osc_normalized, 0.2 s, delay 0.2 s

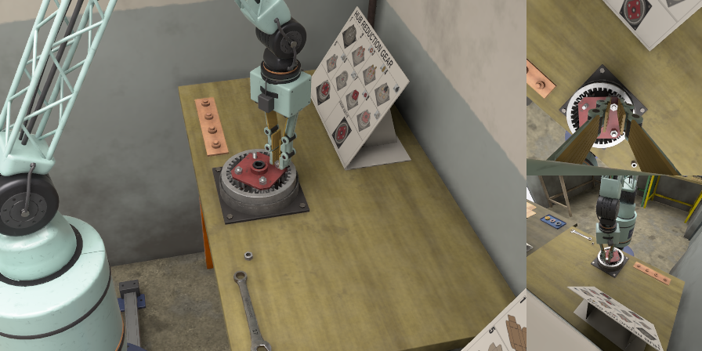R 208 -580 898, 0 0 -100, -80 -60 0, 17. Camera -1043 -289 1938, 74 -15 -65, -21 -98 -1

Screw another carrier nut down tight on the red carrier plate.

[-0.011, 0.004, 0.000, 0.000, -0.001, -0.493, 0.86]
